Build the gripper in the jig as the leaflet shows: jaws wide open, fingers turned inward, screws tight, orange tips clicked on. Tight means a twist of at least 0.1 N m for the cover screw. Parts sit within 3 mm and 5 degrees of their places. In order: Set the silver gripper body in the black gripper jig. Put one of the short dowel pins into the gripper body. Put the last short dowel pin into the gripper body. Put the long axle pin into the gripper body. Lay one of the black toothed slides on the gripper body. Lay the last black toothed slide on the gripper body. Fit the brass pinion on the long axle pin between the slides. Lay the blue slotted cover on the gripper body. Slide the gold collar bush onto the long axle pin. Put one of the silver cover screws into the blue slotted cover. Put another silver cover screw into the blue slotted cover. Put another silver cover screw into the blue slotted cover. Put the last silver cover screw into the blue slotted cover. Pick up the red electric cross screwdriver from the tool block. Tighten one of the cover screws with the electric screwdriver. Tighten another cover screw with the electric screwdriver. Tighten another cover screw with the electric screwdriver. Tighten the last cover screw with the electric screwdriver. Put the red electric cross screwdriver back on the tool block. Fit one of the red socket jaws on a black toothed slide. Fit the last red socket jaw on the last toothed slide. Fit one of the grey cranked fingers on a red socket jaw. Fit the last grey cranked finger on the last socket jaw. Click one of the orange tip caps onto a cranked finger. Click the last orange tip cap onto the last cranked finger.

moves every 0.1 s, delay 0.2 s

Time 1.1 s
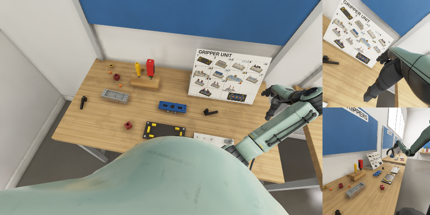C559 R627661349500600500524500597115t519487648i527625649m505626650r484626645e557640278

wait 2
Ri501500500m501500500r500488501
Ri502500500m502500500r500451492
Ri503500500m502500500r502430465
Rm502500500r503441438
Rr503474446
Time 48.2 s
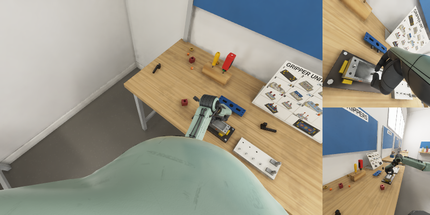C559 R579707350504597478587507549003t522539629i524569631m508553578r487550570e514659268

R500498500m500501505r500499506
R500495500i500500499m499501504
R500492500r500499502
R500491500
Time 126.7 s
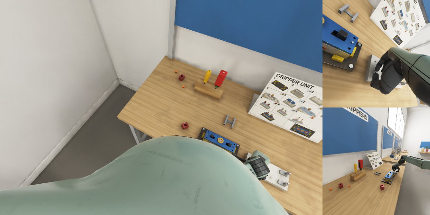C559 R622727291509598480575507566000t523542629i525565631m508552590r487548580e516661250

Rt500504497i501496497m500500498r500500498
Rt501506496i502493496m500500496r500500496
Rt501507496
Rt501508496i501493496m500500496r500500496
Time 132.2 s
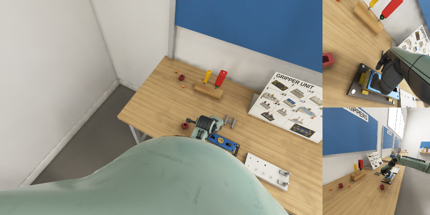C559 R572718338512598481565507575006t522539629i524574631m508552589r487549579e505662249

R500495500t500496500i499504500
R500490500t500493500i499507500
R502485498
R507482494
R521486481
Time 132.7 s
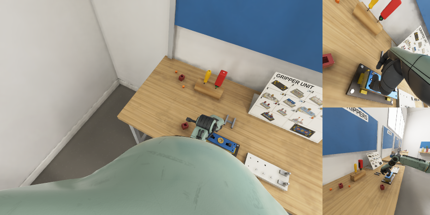C559 R572714338512598481565506575014t522533629i523580631m508552589r487549579e505662249

R536491469
R544496461
R547498458
R548500458
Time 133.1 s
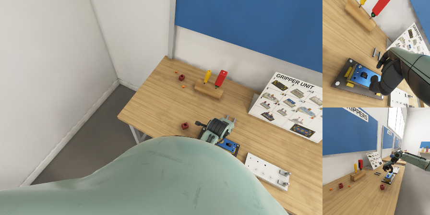C559 R586710326511598482565507575016t522532629i523581631m508552589r487549579e505662248

R549501457
R550502457
R550503457
R547504459
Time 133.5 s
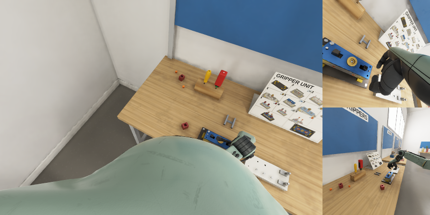C559 R607710306511598482565507576016t522532629i523581631m508552589r487549579e511662250

R543506462
R534507470
R523507479
R513507488
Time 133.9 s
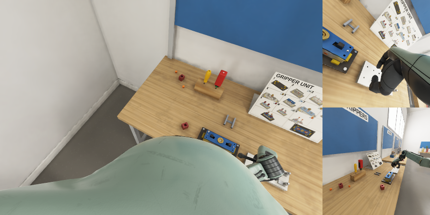C559 R627713289511598482565507576016t522532629i523581631m508552589r487549579e521661251

R507506494
R503504497
hold
hold
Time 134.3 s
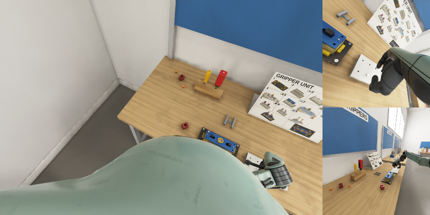C559 R630715286511598482565507575016t522532629i523581631m508552589r487549579e524660251

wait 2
R500506500t500503500i501496500
R500513500t500505500i501494500
R500517500
R500518500i500494500
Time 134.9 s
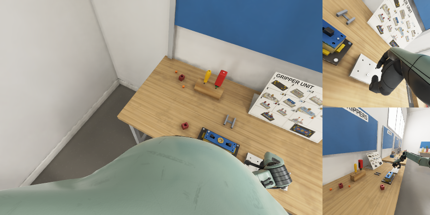C559 R630717286511598481565507575013t522533629i523579631m508552589r487549579e524660251

R499516500i500495500
R499513500t500501500i501494500
R499509500t500502500i501494500
R500504500t500503500i501494500
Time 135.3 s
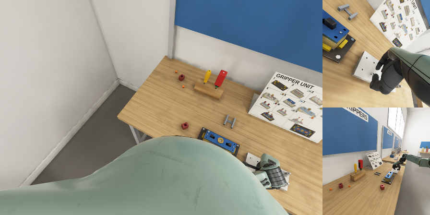C559 R630725286511598481565507575006t522537629i524572631m508552589r487549579e524660251

R500502500t500504500i501494500
Rt500504500
Rt500505500
Rt500501499i500498499
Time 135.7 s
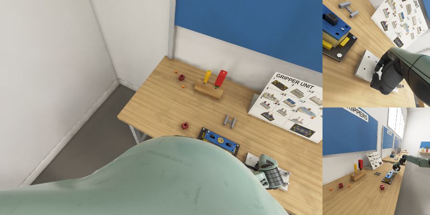C559 R630727286511598481565507575000t522540629i525564631m508552589r487549579e524660251

Rt500503498i500495497m500500498r500500498
Rt501506496i501493495m500500496r500500496
hold
Rt501509496i501492496m500500496r500500497
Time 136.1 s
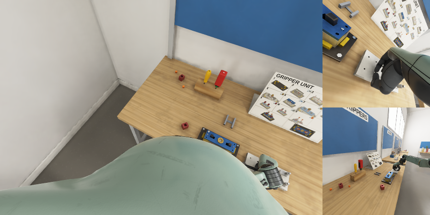C559 R630727286512598481565507575000t522540629i525564631m508552588r487549578e524660251

Rm500500496r500500497
Rm500500496r500500497
R500499500m500500496r500501497
R500497500m500500496r500501497
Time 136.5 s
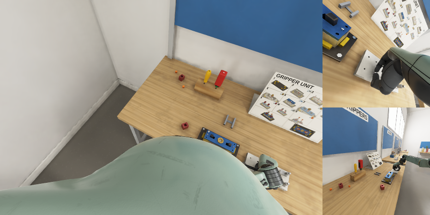C559 R630727286512598481565507575000t522541630i525564631m508553583r487549574e524660251

R500495500
R499491500m500501497r500501497
R498487501500501500500
R493481506500506500500
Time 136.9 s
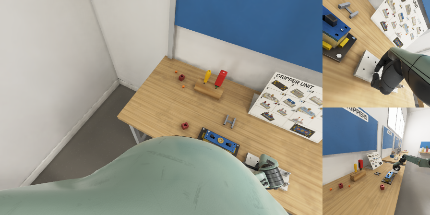C559 R630724286512598481565507575000t522541629i525564632m508553578r487550570e524660251

R487478511500512500500m500501499r500501498
R481480515500517500500
R477485519500520501500
R475490521500521501500
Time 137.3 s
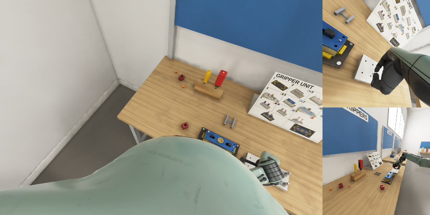C559 R626717290509598480575506566000t522541629i525564632m508554576r487551568e518661251

R475493520499522500500
R475495521500523500500
R475497522500524500500
R474499521500523500500
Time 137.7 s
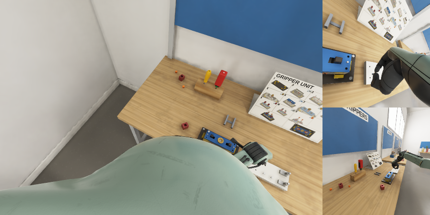C559 R615712298502598478592506538000t522541629i525564632m508555576r487551567e513662252

R475501520500522501500
R480504516500518501500
R486505512500513501500
R492506507500508501500
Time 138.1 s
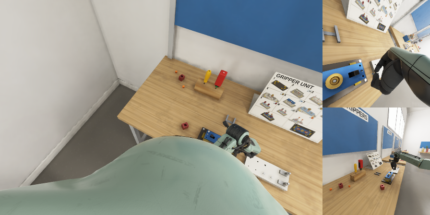C559 R603712307495598479600506504000t522541629i525564632m508555576r487551567e513661256

R497508502
R499506500
R500502500
hold
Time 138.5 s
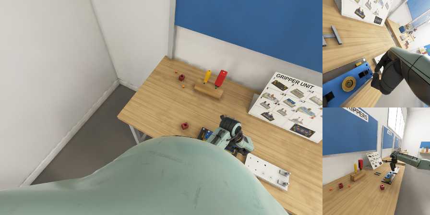C559 R600715310493598479600506495000t522541629i525564632m508555576r487551567e514661257

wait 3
R501501500
R501502500
R500503500
R500505500
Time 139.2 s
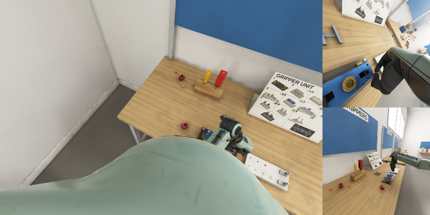C559 R600716310492598480600507495000t522541629i525564632m508555576r487551567e514661257

R500506501
R500504501
R500502500
R500501500
